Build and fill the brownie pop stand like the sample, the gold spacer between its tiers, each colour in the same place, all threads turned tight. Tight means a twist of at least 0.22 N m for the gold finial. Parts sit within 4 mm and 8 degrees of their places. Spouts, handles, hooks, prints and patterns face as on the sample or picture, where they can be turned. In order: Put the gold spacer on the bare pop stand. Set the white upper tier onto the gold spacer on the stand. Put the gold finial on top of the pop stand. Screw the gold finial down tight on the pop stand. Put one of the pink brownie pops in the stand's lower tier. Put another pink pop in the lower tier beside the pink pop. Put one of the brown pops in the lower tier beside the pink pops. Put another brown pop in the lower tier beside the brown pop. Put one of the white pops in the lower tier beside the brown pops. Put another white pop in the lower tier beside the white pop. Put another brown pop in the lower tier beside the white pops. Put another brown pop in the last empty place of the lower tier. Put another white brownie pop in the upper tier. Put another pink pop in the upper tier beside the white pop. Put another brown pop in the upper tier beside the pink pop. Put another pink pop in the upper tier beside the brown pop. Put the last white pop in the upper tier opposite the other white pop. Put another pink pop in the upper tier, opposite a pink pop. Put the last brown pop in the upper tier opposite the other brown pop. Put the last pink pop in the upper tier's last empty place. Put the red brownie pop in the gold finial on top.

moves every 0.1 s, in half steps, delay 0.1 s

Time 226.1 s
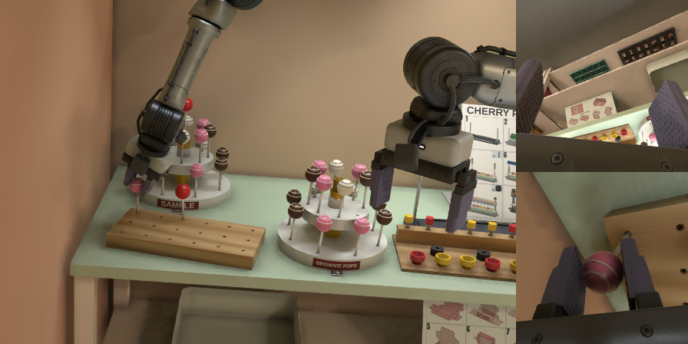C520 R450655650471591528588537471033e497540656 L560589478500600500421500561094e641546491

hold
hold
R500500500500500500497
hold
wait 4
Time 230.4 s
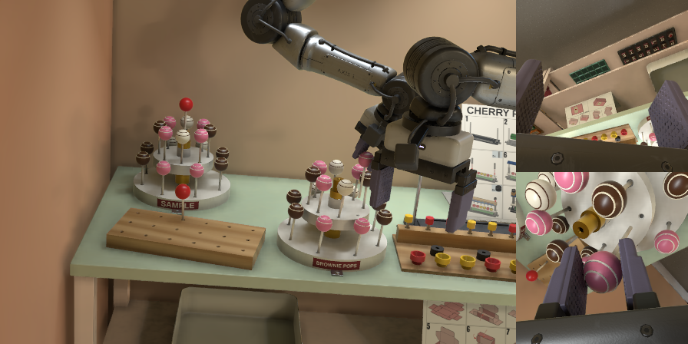C520 R570626631474591534572541444031e516560658 L560589478500600500421500561094e641546491

hold
R500500500
hold
hold
R501500497
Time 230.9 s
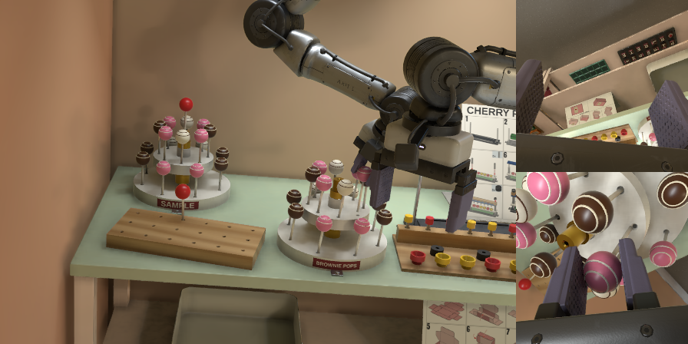C520 R570632630475591534571541443031e517561656 L560589478500600500421500561094e641546491

R501502494
R501504494
R501506497
R500512500
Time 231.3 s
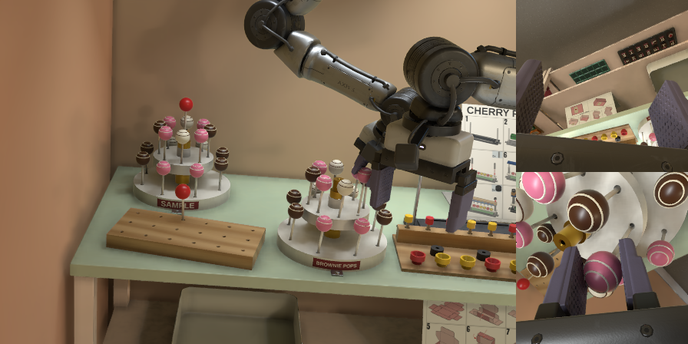C520 R570633629475591534571541443031e518562656 L560589478500600500421500561094e641546491

R500516500
R498518501
R498516501
R498516501
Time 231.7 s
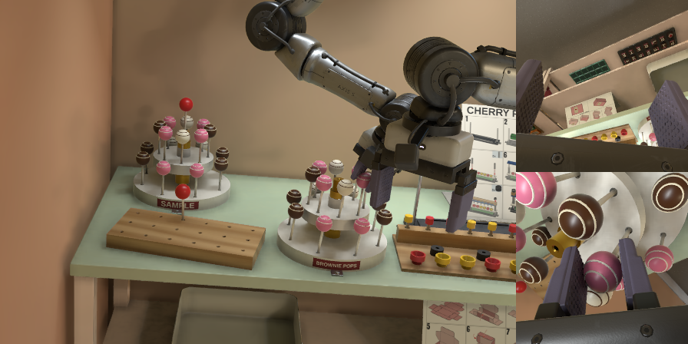C520 R570636630475591534571541443031e519562656 L560589478500600500421500561094e641546491

R500514500
hold
hold
R500500500
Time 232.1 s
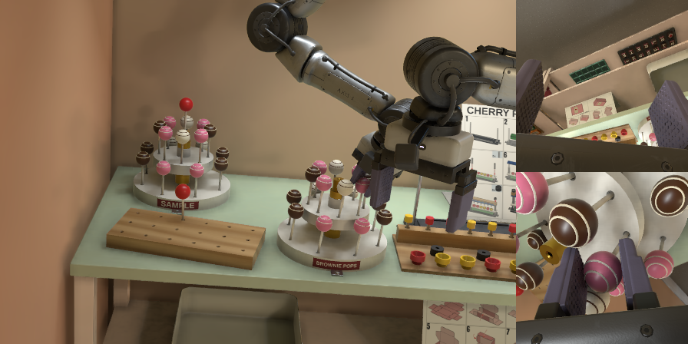C520 R570638630475591534571541443031e519563655 L560589478500600500421500561094e641546491

hold
R500500500500500500509
hold
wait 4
R502496499
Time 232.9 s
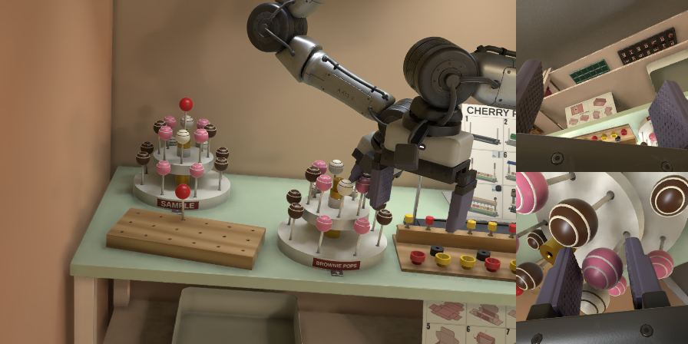C520 R570638630475591534571541443040e519563655 L560589478500600500421500561094e641546491

R506474494501496497500
R506450491500490493500
R490442495500480488500
R464448504501472483500
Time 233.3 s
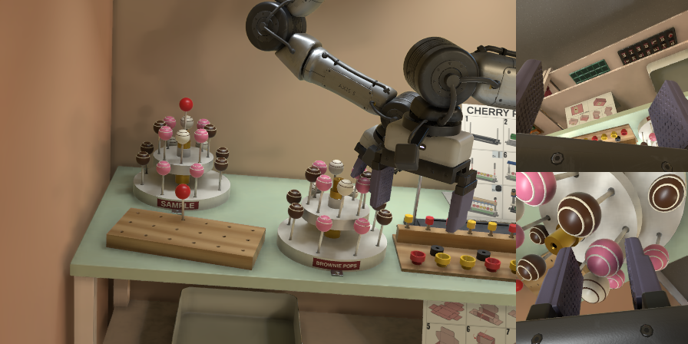C520 R571633629476591533574540445040e518562656 L560589478500600500421500561094e641546491

R433464510502468477500e430430516
R410478512502468477500e424414522
R395492514502468480500e432406531
R392502517502468480500e443406537
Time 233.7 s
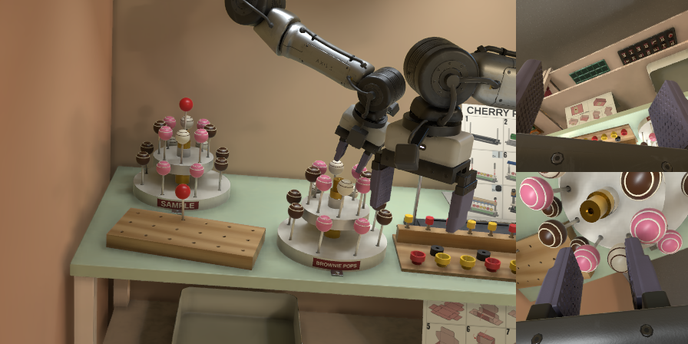C520 R556624630483594529590527466040e502544661 L560589478500600500421500561094e641546491

R390508518500468478500e455410533
R389508516502468477500
R389506519502468477500
R389508516500468478500
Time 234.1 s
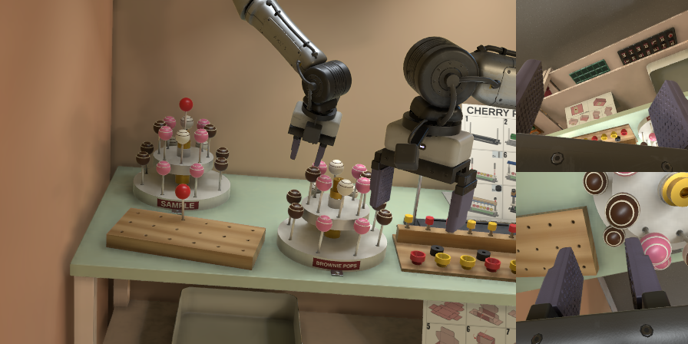C520 R536626634490596527598514486040e495530666 L560589478500600500421500561094e641546491

R390508518500466478500
R389506516500466478500
R390506518502466477500
R390506518502466477500
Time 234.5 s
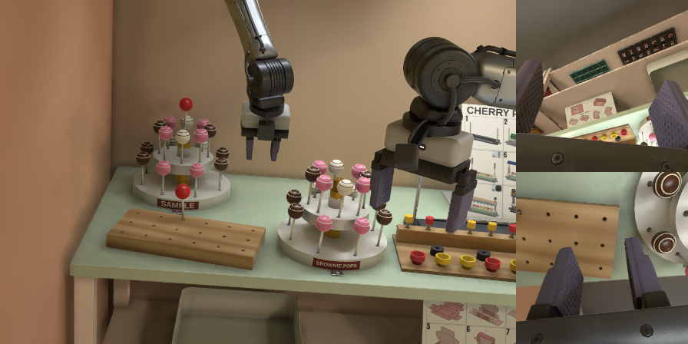C520 R513627637500596527600498509040e492518670 L560589478500600500421500561094e641546491

R390508518500466478500
R390510518502466480500
R396518516502466480500
R409528513500466478500
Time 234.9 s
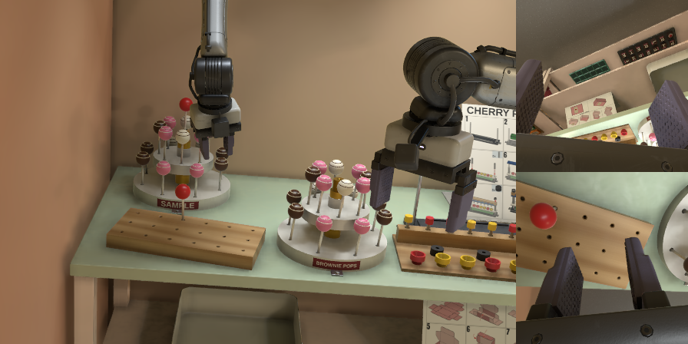C520 R489629641508595529593482532040e490515670 L560589478500600500421500561094e641546491

R428542513502464477500
R445556511502466477500e500552443
R468566506502470480500
R483564504500474486500
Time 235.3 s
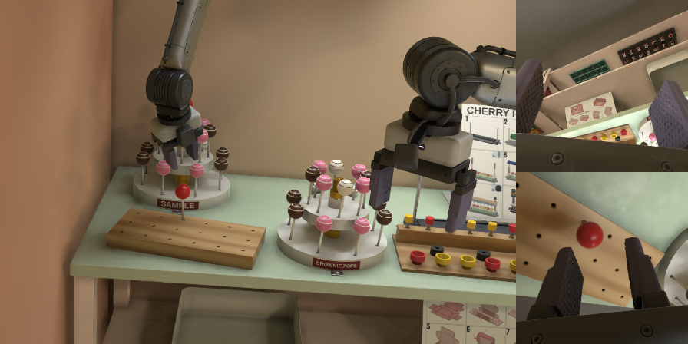C520 R472639644517593533577466554040e490526657 L560589478500600500421500561094e641546491

R497544502502484492500
R500516500501494497500
hold
hold
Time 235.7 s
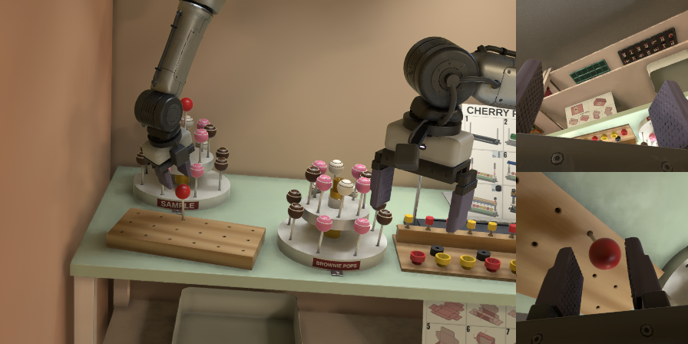C520 R471646644519592535569462561040e492532653 L560589478500600500421500561094e641546491

R511520502497500499500
R519538504
R521544508499500498500
R516536506499502498500
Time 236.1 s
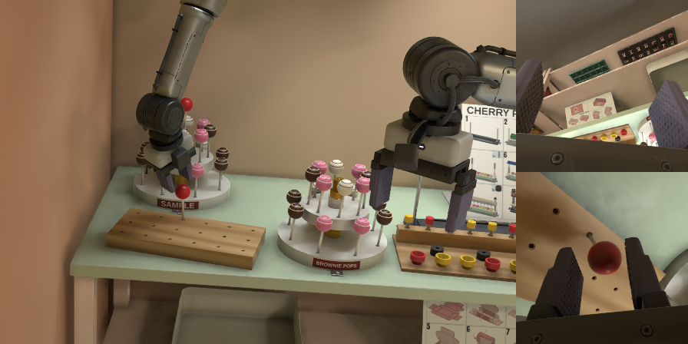C520 R473650645519592534569462562040e493535653 L560589478500600500421500561094e641546491

R508522505
hold
hold
R500500500500500500494
